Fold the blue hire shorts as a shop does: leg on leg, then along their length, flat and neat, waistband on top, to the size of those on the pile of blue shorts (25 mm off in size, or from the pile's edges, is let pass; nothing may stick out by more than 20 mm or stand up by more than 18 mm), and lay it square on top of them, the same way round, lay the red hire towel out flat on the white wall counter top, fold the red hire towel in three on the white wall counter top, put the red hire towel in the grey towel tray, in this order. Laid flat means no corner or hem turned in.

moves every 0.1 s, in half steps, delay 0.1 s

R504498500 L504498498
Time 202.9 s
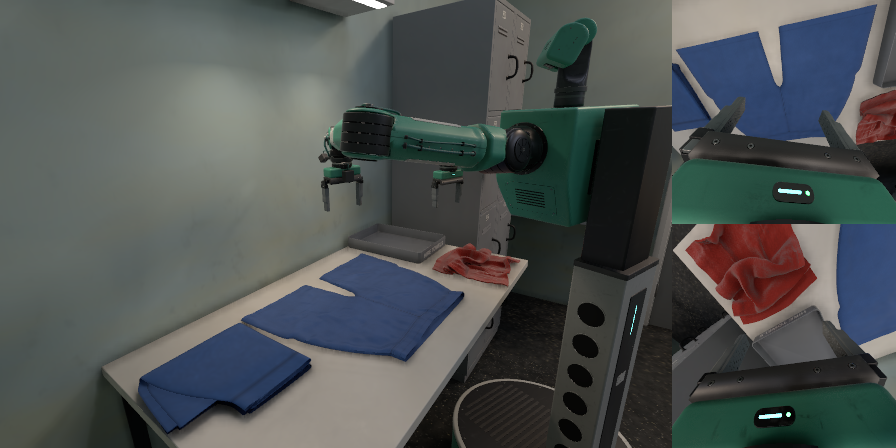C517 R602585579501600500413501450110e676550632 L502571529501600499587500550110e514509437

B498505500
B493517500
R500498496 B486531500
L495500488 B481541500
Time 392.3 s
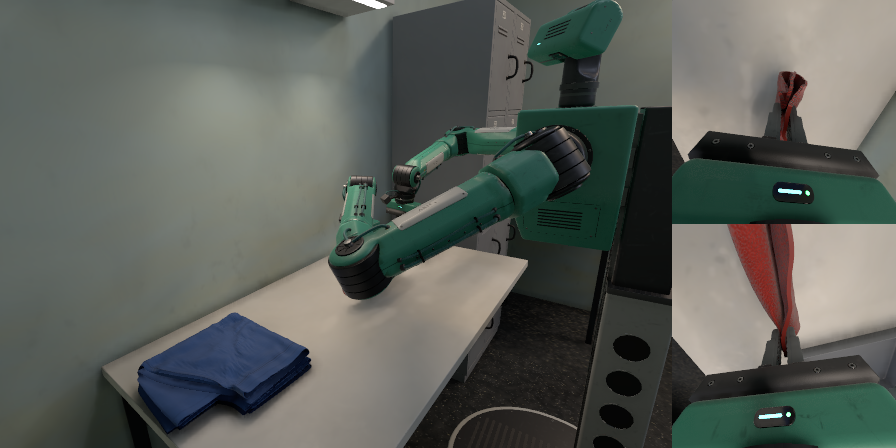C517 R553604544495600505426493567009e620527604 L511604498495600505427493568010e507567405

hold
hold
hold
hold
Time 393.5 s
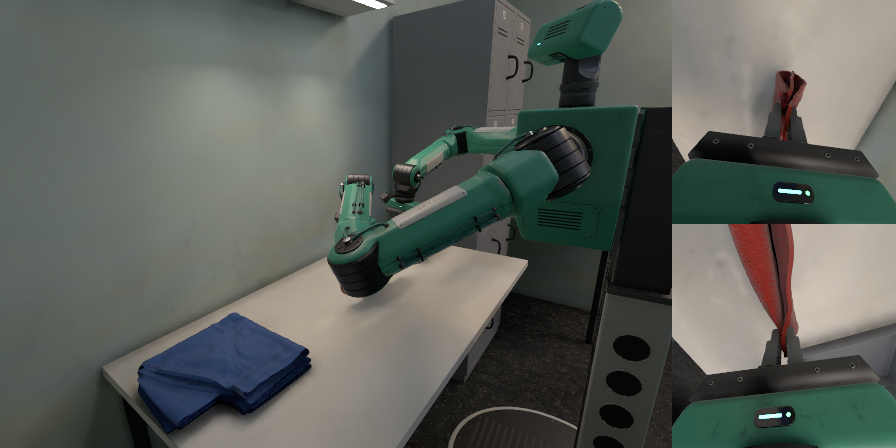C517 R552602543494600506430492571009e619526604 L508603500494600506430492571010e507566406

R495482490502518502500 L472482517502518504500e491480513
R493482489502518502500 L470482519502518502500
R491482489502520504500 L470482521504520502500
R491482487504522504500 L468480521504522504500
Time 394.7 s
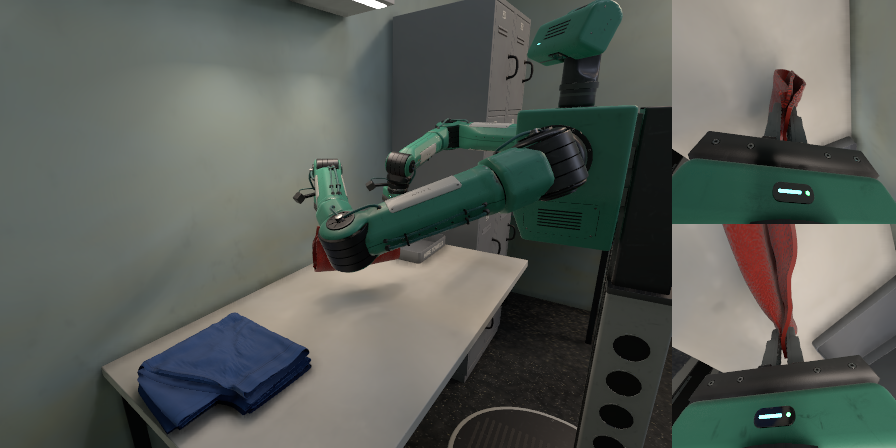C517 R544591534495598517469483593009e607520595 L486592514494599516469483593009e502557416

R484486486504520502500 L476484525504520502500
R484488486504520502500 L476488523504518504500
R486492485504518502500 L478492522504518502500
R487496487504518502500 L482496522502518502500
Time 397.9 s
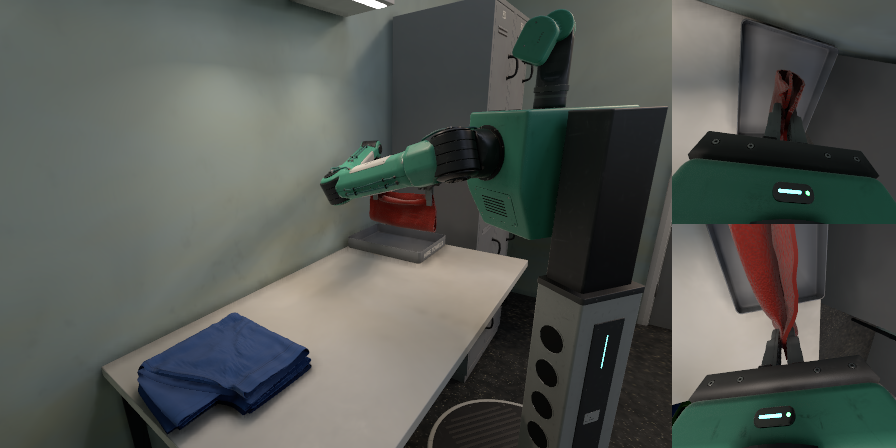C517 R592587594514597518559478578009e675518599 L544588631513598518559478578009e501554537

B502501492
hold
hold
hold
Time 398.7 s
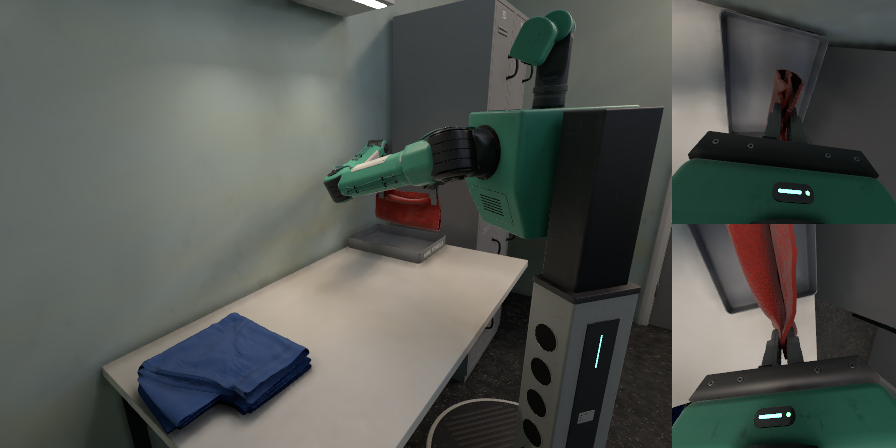C517 R596587596514597517562477575009e679518599 L549588635514597517562478576009e503554543

hold
hold
hold
hold
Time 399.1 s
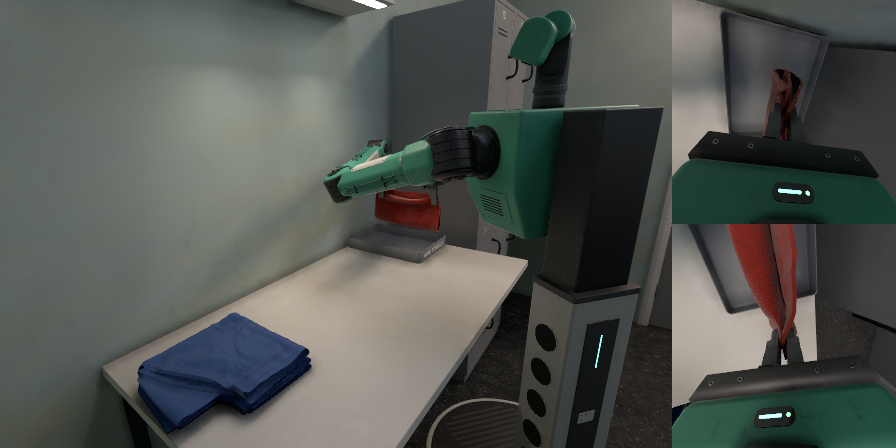C517 R596587596514597517562477575009e679518599 L549588635514597517562478576009e503554543

hold
hold
hold
hold
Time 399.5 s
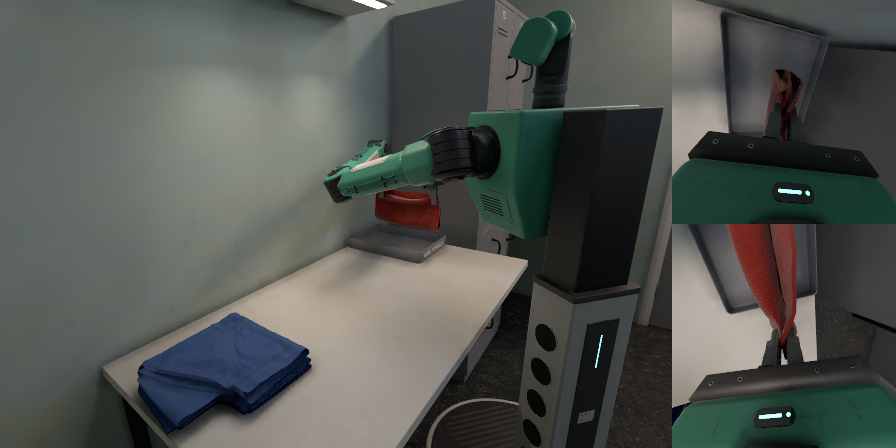C517 R596587596514597517562477575009e679518599 L549588635514597517562478576009e503554543

R503498506 L503498506
R503500514 L504500516
R504502522 L504502524
R507504527 L507502527
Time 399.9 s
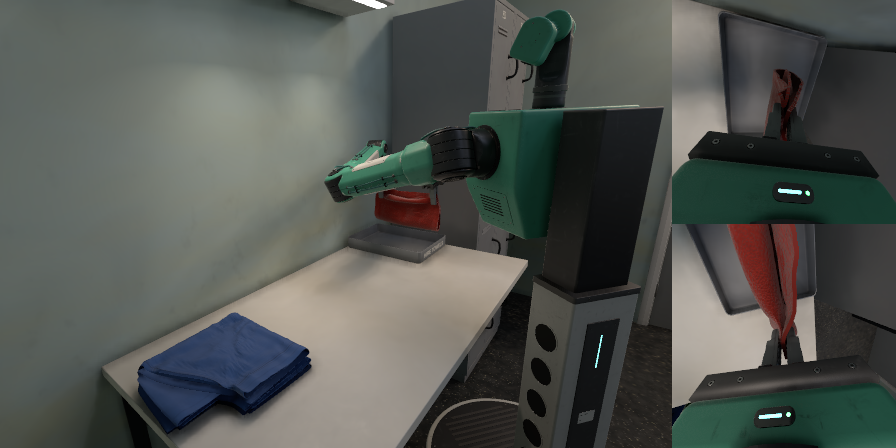C517 R596588598514597517562477576009e680518599 L549588636514597517562478576009e504554544

R507504529 L505502530
R505506528 L507504529502502500500
R505506528 L507506529
R507506527 L507506529
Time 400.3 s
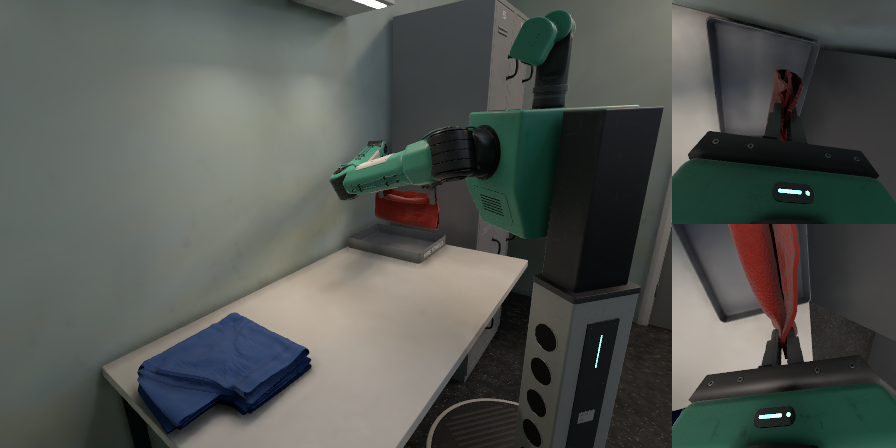C517 R596589604514597517562478576009e681519599 L549590643514597517562478575009e508553548

R509508527 L507506529
R511512529 L509508527
R511514529 L511512529
R511514529 L511514531
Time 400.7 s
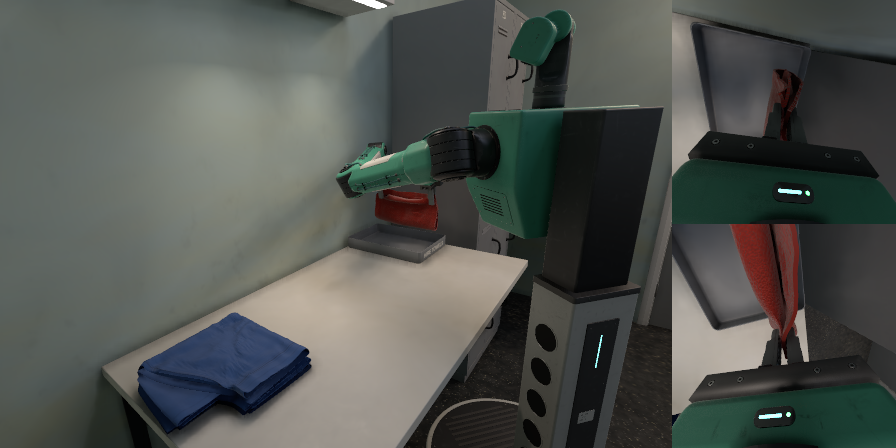C517 R598592612514597517562478576009e682521599 L551592650514597517562477575009e515552554

R511516529 L511516529
R511520527 L511518525
R510520521 L510518521
R510520517 L508518515
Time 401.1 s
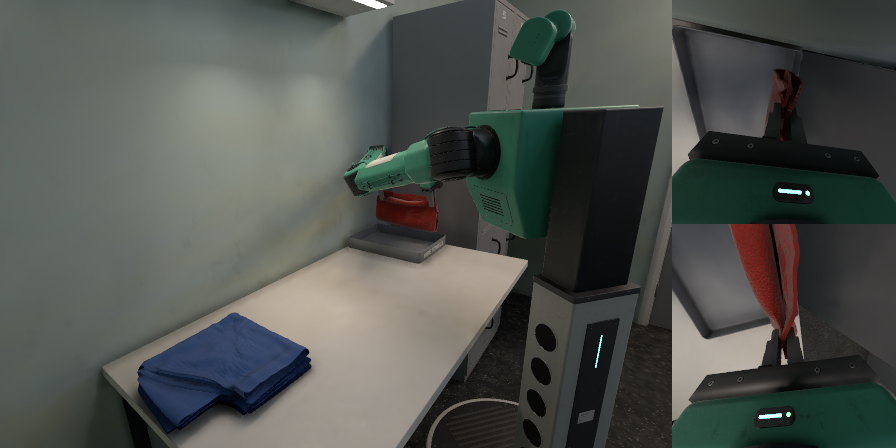C517 R599595618514597517562478576009e683523599 L552596656514597518562477575009e521552557

R509520513 L507520511
R507522509 L507522509
R505522506 L507524507
R507524505500502500500 L505524506
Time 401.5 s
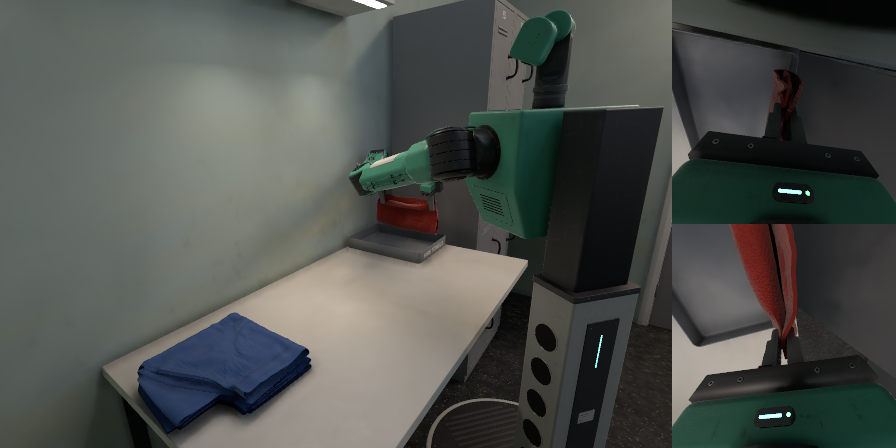C517 R601600621514597517562478576009e684526599 L554601660514597518562477575009e525553559

R507524505 L504522504
R504524504 L504520504
R504518502 L504518502
R504514500 L502514500
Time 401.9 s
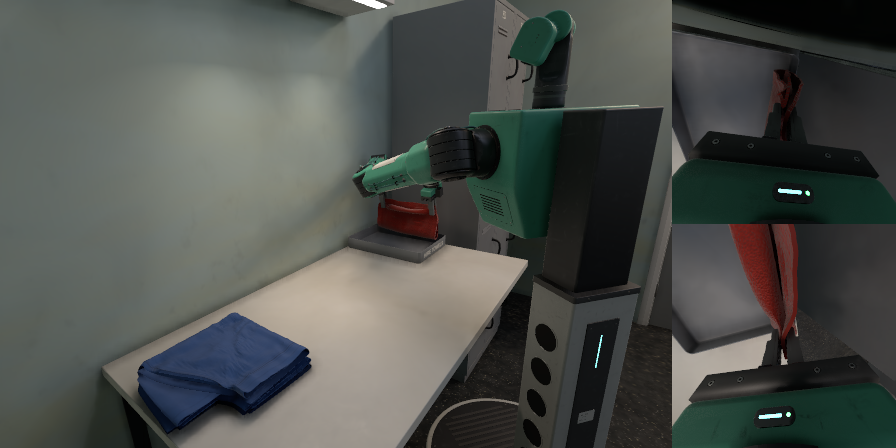C517 R601606623514597517562478575009e683529599 L554607661514597518562477575009e528555560

L502506498
hold
hold
R502498498
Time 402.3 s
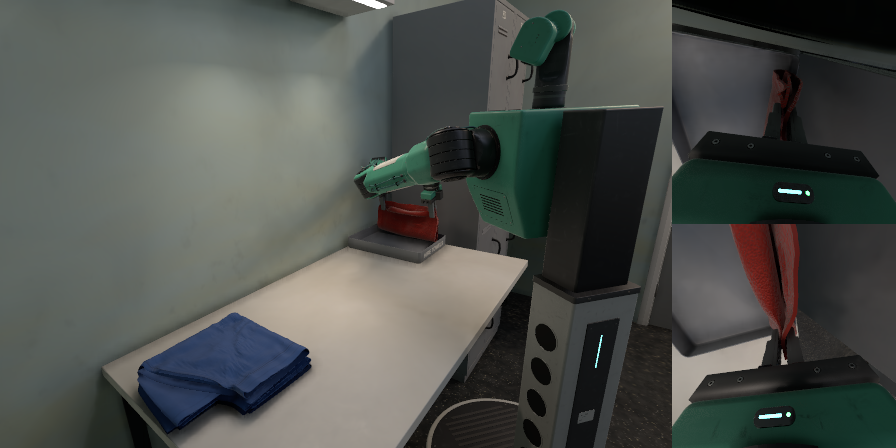C517 R602608623514597517562478575009e683530599 L555609662514597518562477575009e529556560

hold
hold
hold
L502496496
hold
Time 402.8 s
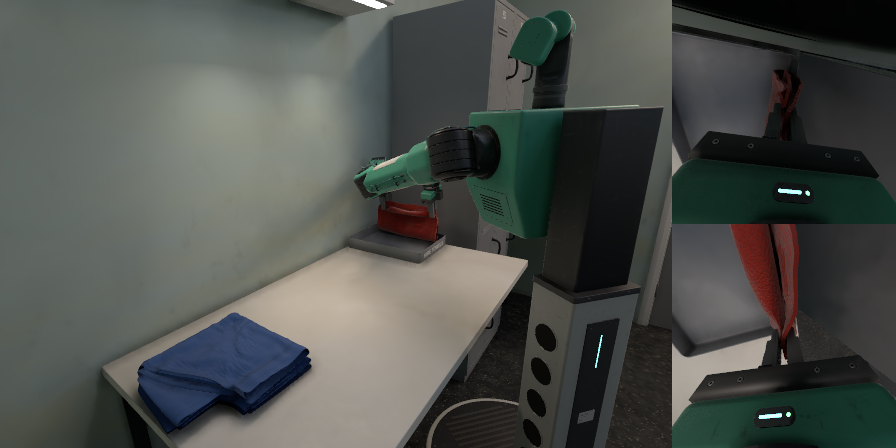C517 R602608623514597517562478575009e683530599 L555609662514597518562477575009e529556560

hold
hold
hold
R500504498 L500504498
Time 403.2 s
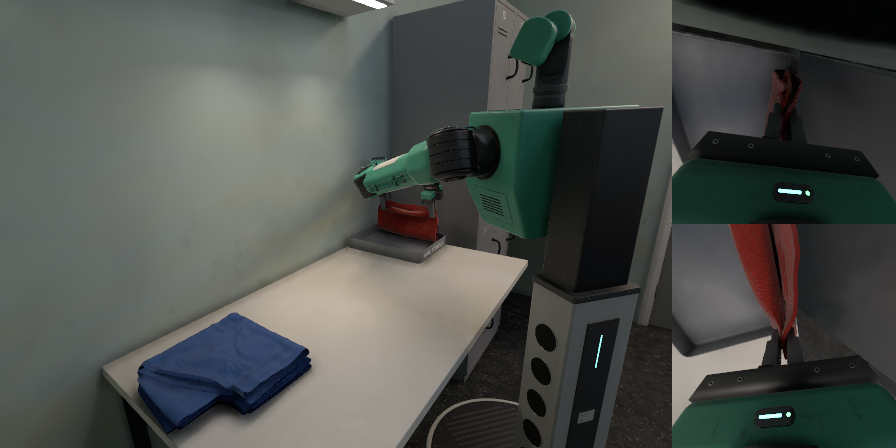C517 R602608623514597517562478575009e683530599 L555609662514597518562477575009e528556560

R500510496502502500500 L500510496
R499516494502502498500 L499514494502502498500
R499516494504500498500 L497514494
R497514492504500498500 L495512492504500498500e493504495
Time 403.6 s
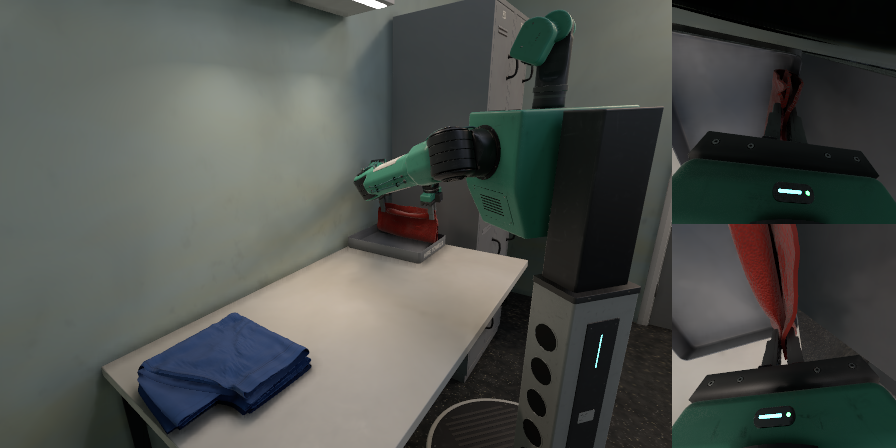C517 R601611622515597518562477575009e682532599 L554611661515597518562476575009e528557559

R495510488504500498500 L495510488506500497500
R490510485504502498500 L490510485506502497500
R488510483506502495500 L488510483506502495500
R488510483506500495500 L488508483506500495500
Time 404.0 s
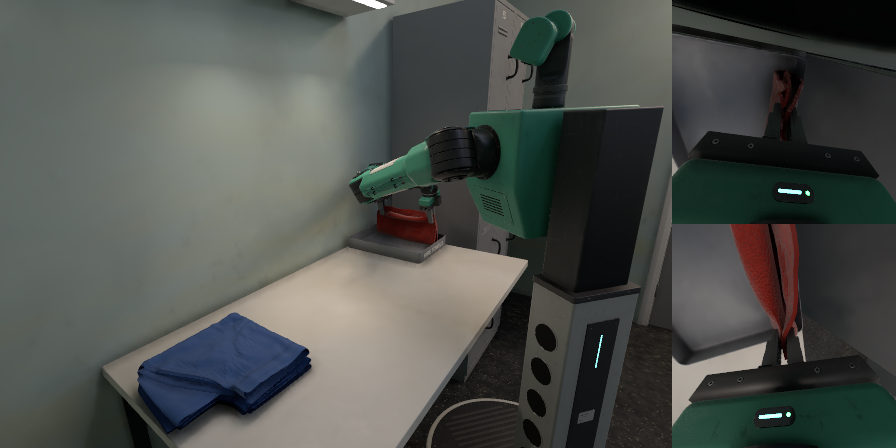C517 R600614620517596521562473574009e680533599 L552615659517596521562473574009e524559556

R488510481506500495500 L488508481506500495500
R488512481507502493500 L488510481506502495500
R488512481507500493500 L486510481508502495500
R486512479507500493500 L486512479507500493500
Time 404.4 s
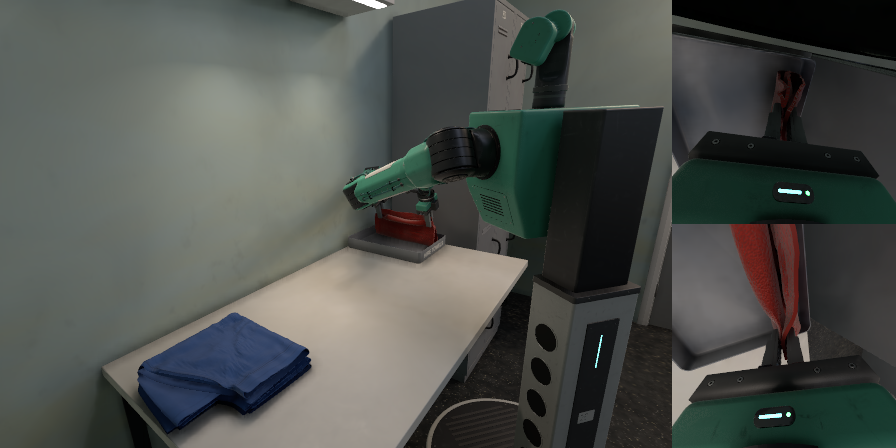C517 R597617617521595525560467573009e674534598 L550617656520595525561468573009e518563551

R486512477509500493500 L486514477509500493500
R486512477509500493500 L486514477509500493500
R486514479508500495500 L486512479507500493500
R486516479508500495500 L486514479507500493500
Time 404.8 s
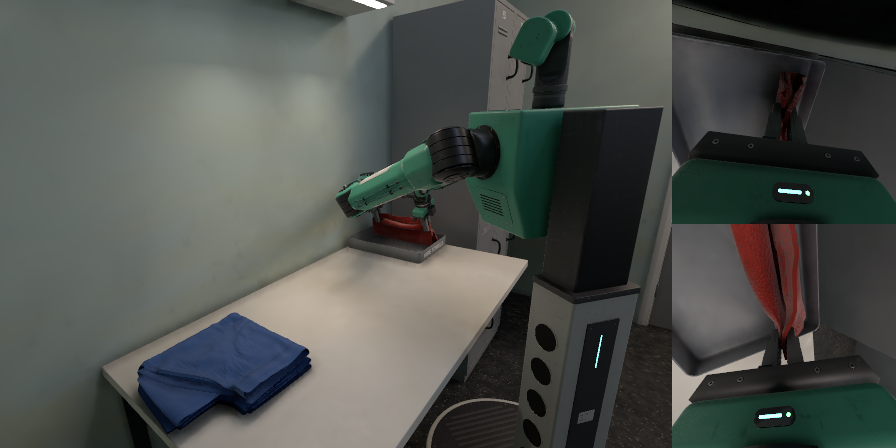C517 R593620612525592530558461571009e668535596 L546621651525592530559461571009e512568544

R486516479507500493500 L488516481507502493500
R488516479507500493500 L486518479508502495500
R486518479507500493500 L486516479508500495500
R488518479508500495500 L486516481508500495500
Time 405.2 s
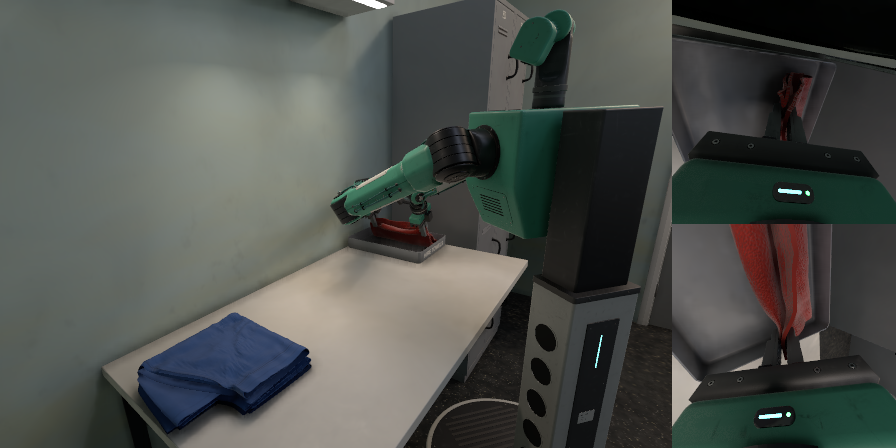C517 R590624608529589535557455569009e661538594 L542625647528589535557455569009e508572538

R488516481506500495500 L488516481506500495500
R490516483504500496500 L488516483506500495500
R490518483504500498500 L490516485
R490518485504500498500 L490516485504500498500
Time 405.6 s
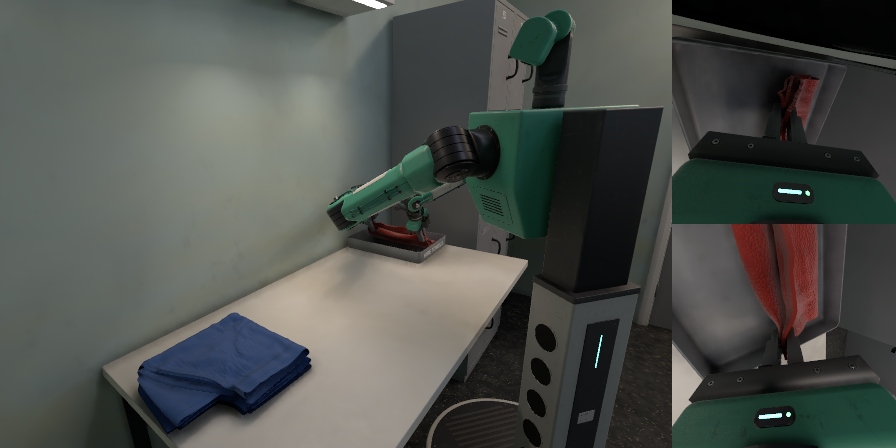C517 R587628605532587538555451567009e655541591 L539629643531587538556451567009e504575532

R492516485504500498500 L490516485504500498500
R493514487504500498500 L493514487504500498500
R493514489 L495512488
R497514490 L495514490
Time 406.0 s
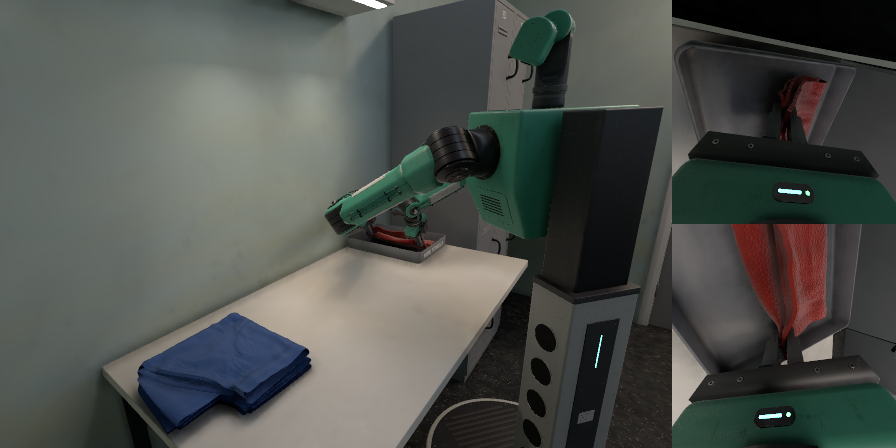C517 R584632602533586540554449566009e651544589 L537632641533586540555449566009e503577528

R497512490 L495512492500500500500
R497510492498500502500 L497508494
R499506494 L497506494498500502500
hold
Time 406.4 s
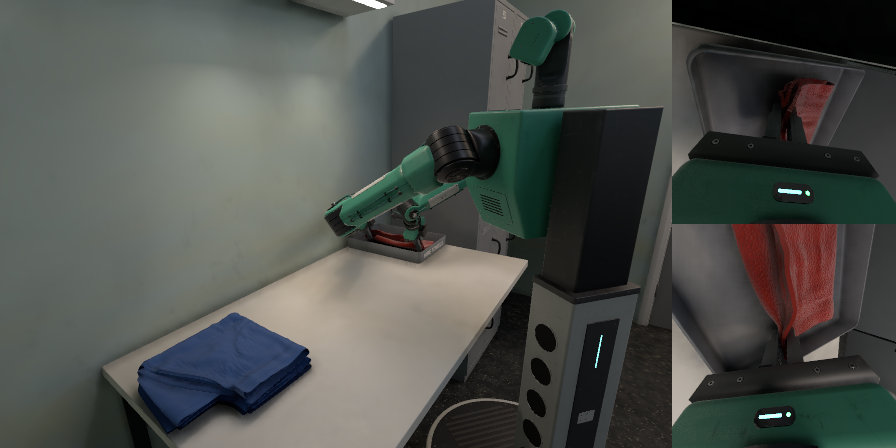C517 R583635601532586539555450567009e649546588 L536635639532586539555449566009e502578526

hold
R502498498
hold
R502498498500500500510 L502496498500500500510
R502496498500500500507 L502496498500500500507
R502494496500500500509 L502494496500500500514
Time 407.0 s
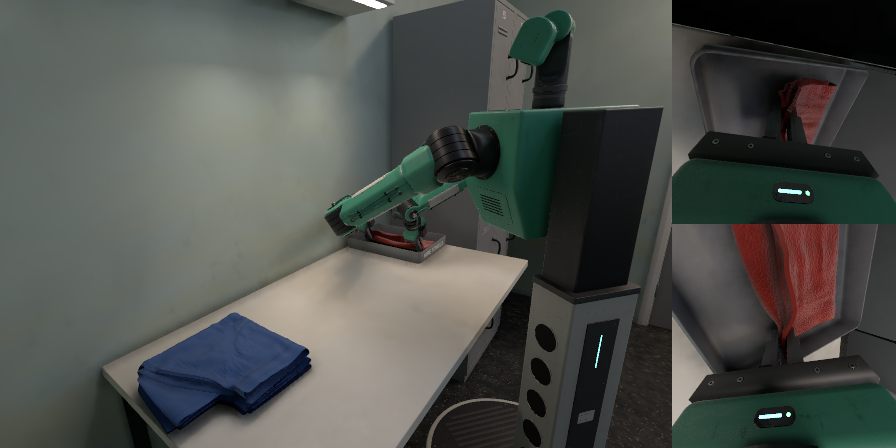C517 R583635600532587539555450567014e649546588 L536636639532587538555450567009e503578527

R499494494498500502500 L499492494500500502500
R497492494498500502507 L497492492498500502508e496490504
R499492494496500502500 L497492494496500502500
R499494494496500502510 L499492494496500502510
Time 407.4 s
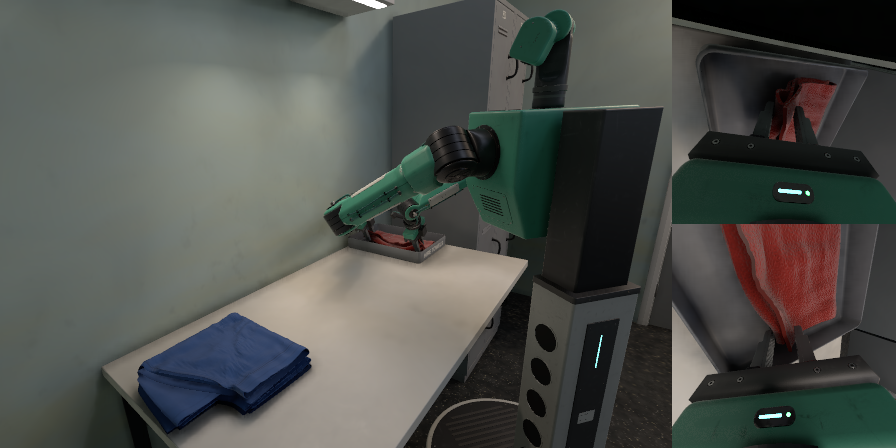C517 R583634600531587538555451568030e650546588 L535635638531587538556451567030e502577526

R499494494495500507500 L501494494495500507500
R497494494491500509510 L499494494491500509510
R498496496487500511500 L499494494487500511500
R499498494483502514510 L499494494483500514510
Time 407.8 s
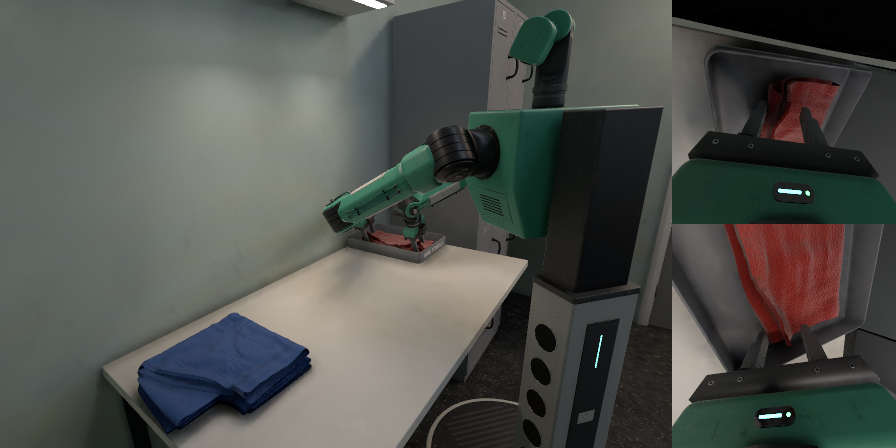C517 R582633599527590533557457570050e652546589 L534634637527590533558457569050e501575528

R499496494482500516500 L497496494482500516500
R500496496480500518510 L497494494480498518510
R500494496480500518500 L499496494480500518500
R500494496482500516510 L500494496482500516510
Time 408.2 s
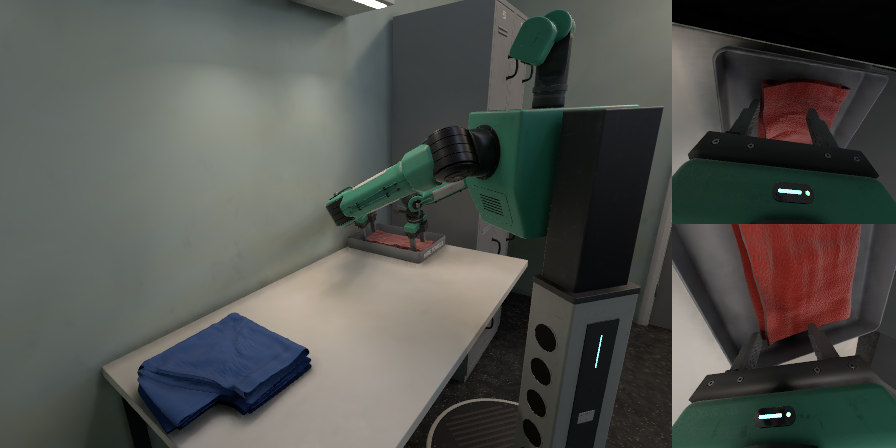C517 R581633598517596520561473574070e659547592 L534634636517596521561473574070e504571534

R500496496485500514500 L500494496485500514500
R500494496489500511500 L500490496489500511500
R502486496493500507500 L502484496491500507500
R504474498494500505500 L504476496494500505500
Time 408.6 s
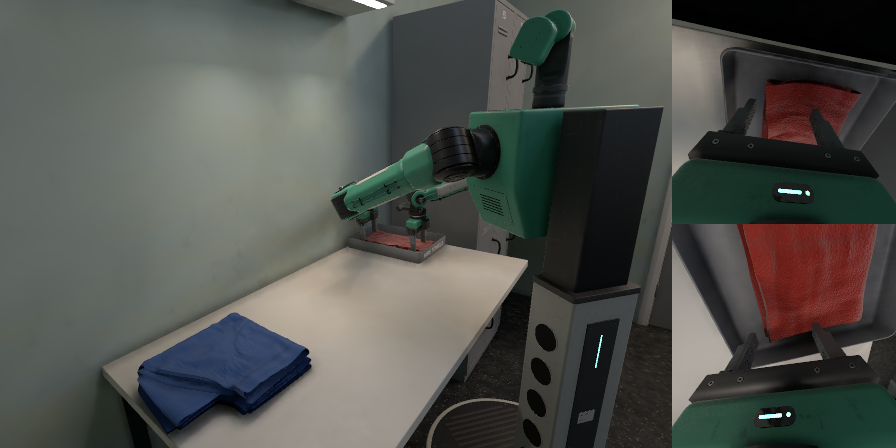C517 R580632597507599509563489577080e666549593 L533633636507599509563488576080e508568540

R504462498 L504464496496500504500
R504454496496500502500 L504452496
R504448496496500502500 L504446496498500502500
R506448497498500502500 L504448496496500502500
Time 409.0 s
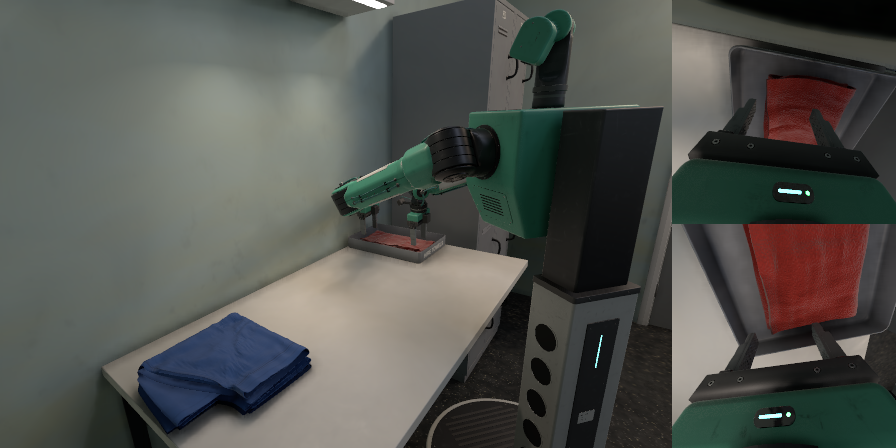C517 R581625597505600506563493577080e668546595 L534626636504600506564493577080e508565542

R504454498498500502500 L506452497
R504464498 L506462497e499480510
R504478498 L504478498
hold
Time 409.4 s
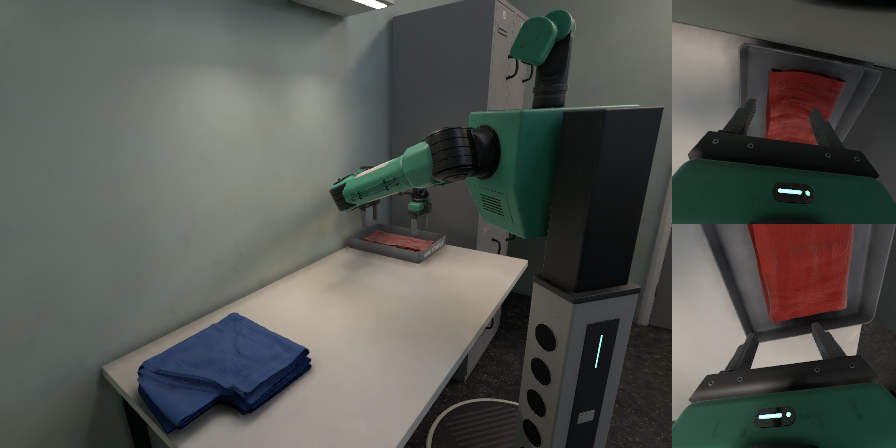C517 R581616596503600504563495577080e671541596 L534616635503600504564495577080e507561543

hold
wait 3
L504498498
hold
hold
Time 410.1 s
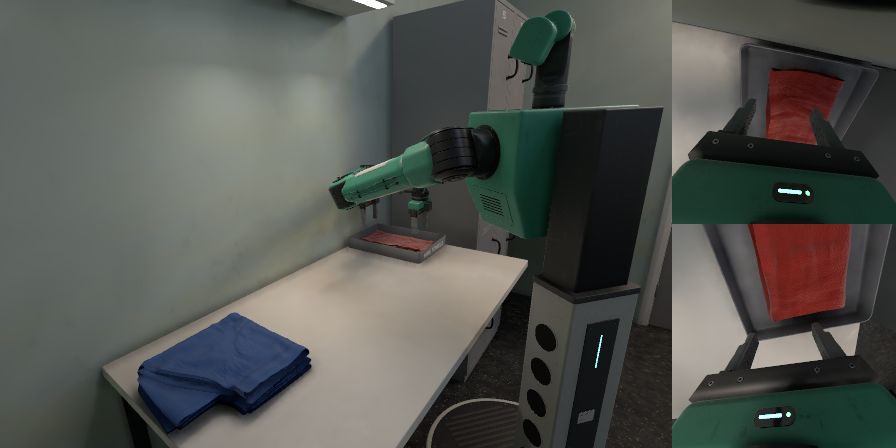C517 R581615596504600504563495577080e671541596 L534615635503600504564494577080e506560543

hold
R501484494 L501484494
R503470490 L499470488
R505458485 L498458482
R504454481 L498452478
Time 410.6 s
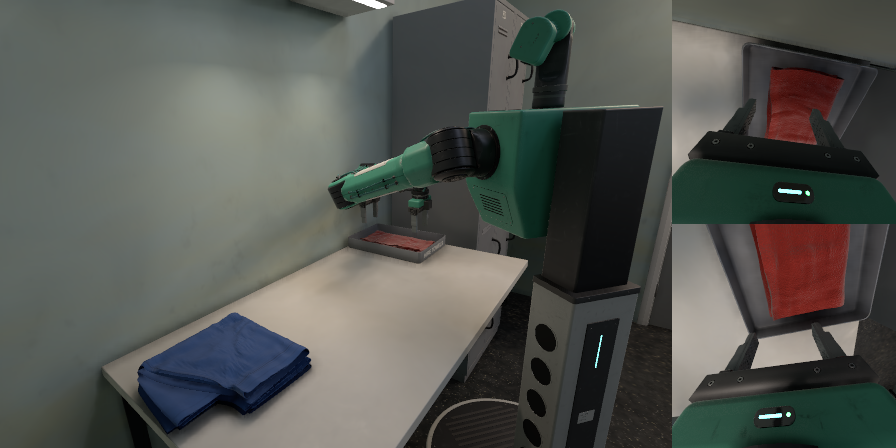C517 R581612596504600504564495577080e671539597 L534613634503600504564495577080e505560543

R504452478 L495450474
R506450475 L495452470
R505456473 L495456466
R507462473e500474502 L496460464
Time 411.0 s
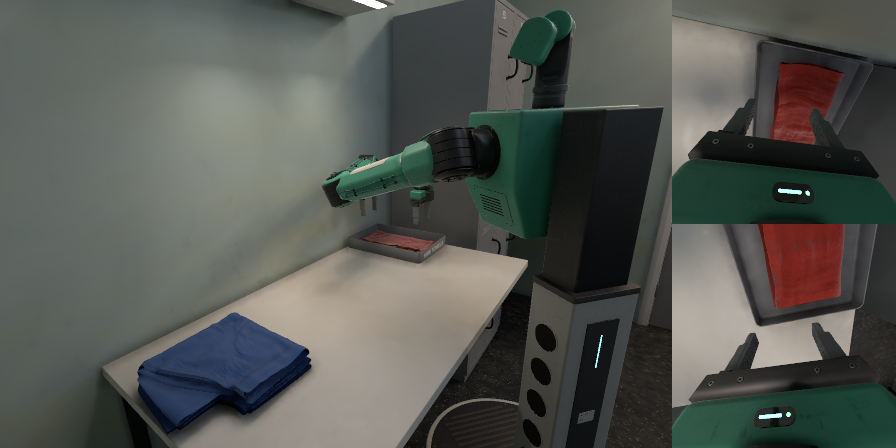C517 R582602591503600504564495577080e672534597 L533603629503600505564494577080e500557539

R507468469e502476502 L494466458
R508472463500498500500e506488501 L491472453
R510474457498496500500e506490501 L492474443
R513474450498494502500e506492501 L491474433498500502500
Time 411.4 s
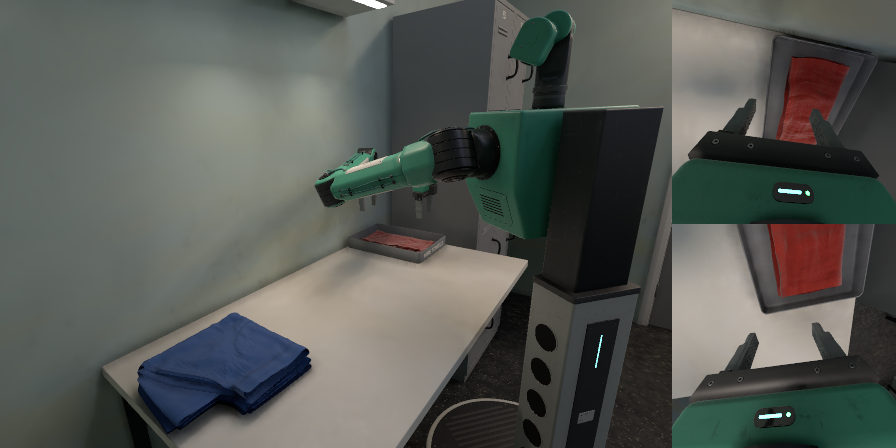C517 R583595585503600504563495577080e673529598 L531596621503600505564494577080e495555533

R515474446498492502500 L488474423
R516476442498490500500 L487474417e460486446
R518478438498490500500 L485476411496500500500
R517478434498488500500 L484478407
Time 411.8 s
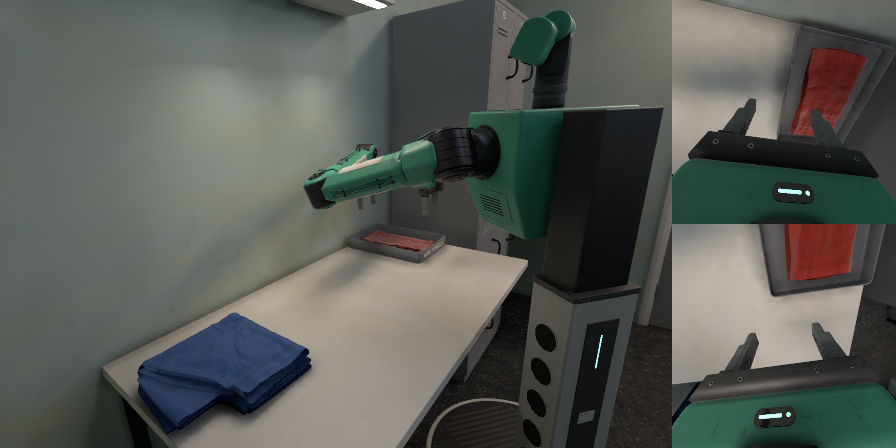C517 R586590574502600503559496581080e674527598 L529591605502600504564495577080e486553522

R518478436498488502500 L484480407496500502500
R518482438498488502500 L487482409
R518484440496488500500 L487482411
R516484440496488500500 L487484415498500500500
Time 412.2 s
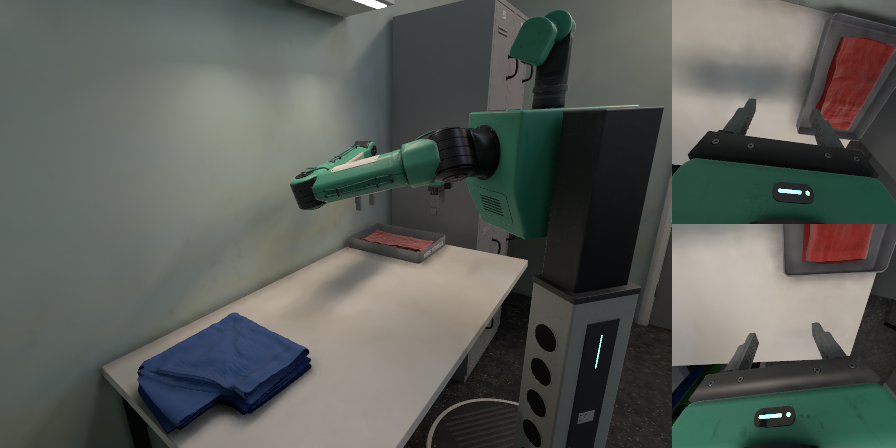C517 R590586559501600502550498586080e673525598 L525586583501600502564498577080e476549502

R514486444498490500500 L488486423496500502500
R515490450498490500500 L489488431
R514494458498492502500 L492492441
R511496469498494502500 L495496452498500500500
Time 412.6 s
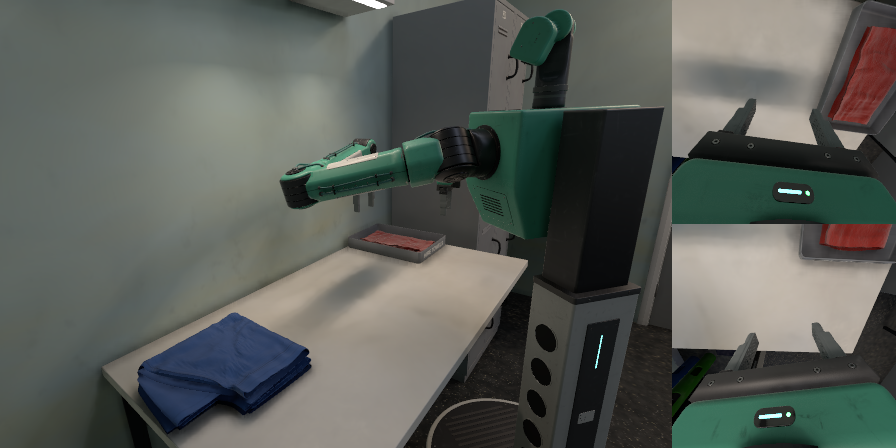C517 R593583548500600500543500590080e671525598 L522583568500600501564499577080e472544489

R508496481 L499496472
L501496490
hold
hold
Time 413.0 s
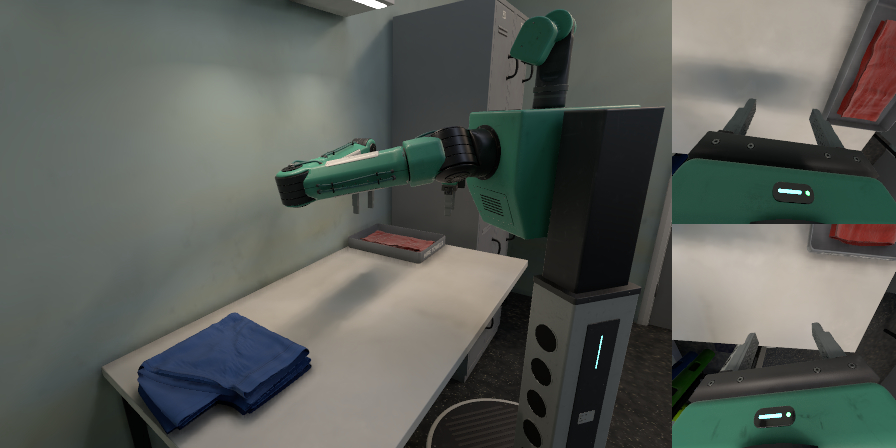C517 R594583545500600500542500591080e671525597 L521583563500600500564500577080e472543486

hold
hold
hold
hold
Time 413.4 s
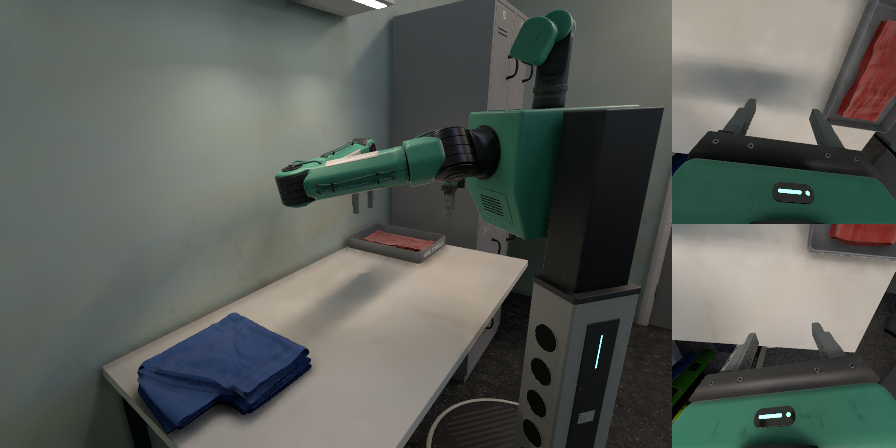C517 R594583545500600500542500591080e671525597 L521583563500600500564500577080e472543486

hold
hold
hold
hold
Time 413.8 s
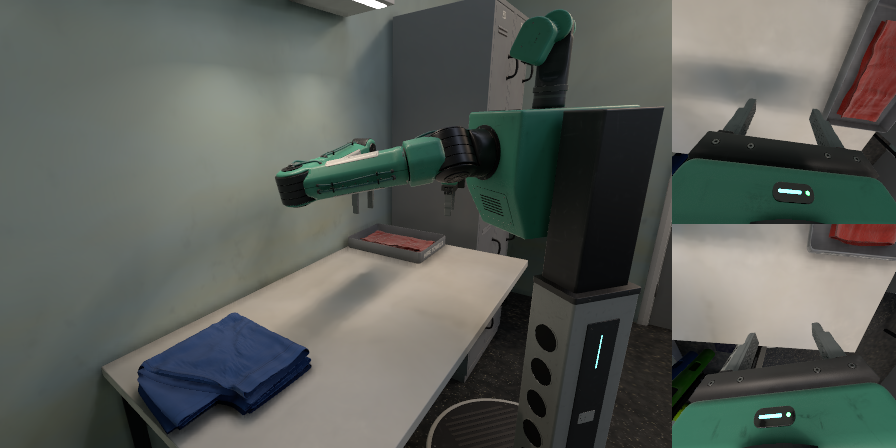C517 R594583545500600500542500591080e671525597 L521583563500600500564500577080e472543486

done
